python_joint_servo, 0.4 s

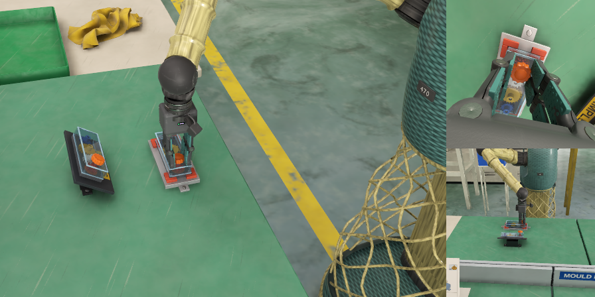R joints 118 31 43 100 -69 -57 -35, 766 -169 69, 0 -1 -100, 100 -5 0, 27. Torso joints 666. Base. Camera 1098 850 961, -32 -71 -63, -93 37 4
arm.servo_j([2.056, 0.542, 0.743, 1.743, -1.199, -0.992, -0.606])
arm.gripper.move(0.027)
torso.move(0.666)
base.move(0.000, 0.000, 0.000)

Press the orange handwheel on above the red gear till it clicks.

arm.servo_j([2.054, 0.540, 0.742, 1.743, -1.201, -0.989, -0.604])
arm.gripper.move(0.060)
